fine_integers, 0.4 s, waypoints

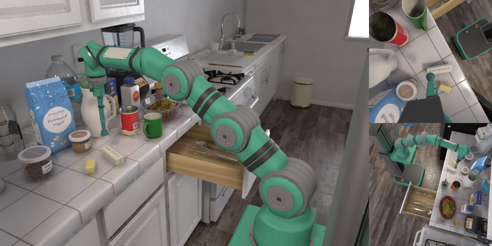R 766 -111 1025, 0 0 -100, -93 36 0, 40. Camera 1 684 1553, 42 -81 -42, -89 -45 -2
76578,-11087,102478,-17719,25912,6,4000

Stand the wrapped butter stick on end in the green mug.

76293,-10975,96443,-17770,25985,-33,0
